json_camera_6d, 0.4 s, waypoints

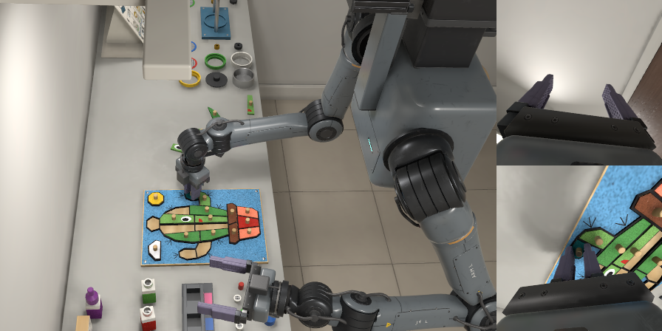R -165 78 1822, -8 65 76, 69 58 -43, 21. L -75 234 1211, -98 -17 8, -18 74 -65, 94. Base. Camera 1470, 8 -65 -75
{"right": {"position": [-0.165, 0.078, 1.822], "rotation": [0.716, -0.491, 0.495, 0.693, 0.582, -0.425], "gripper": 0.021}, "left": {"position": [-0.075, 0.234, 1.211], "rotation": [-0.049, 0.654, 0.755, -0.183, 0.737, -0.651], "gripper": 0.094}, "base": [0.000, 0.000, 0.000]}

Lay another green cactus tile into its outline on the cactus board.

{"right": {"position": [-0.153, 0.038, 1.813], "rotation": [0.741, -0.467, 0.483, 0.666, 0.600, -0.442], "gripper": 0.021}, "left": {"position": [-0.075, 0.233, 1.211], "rotation": [-0.049, 0.654, 0.755, -0.183, 0.737, -0.651], "gripper": 0.094}, "base": [0.000, 0.000, 0.000]}
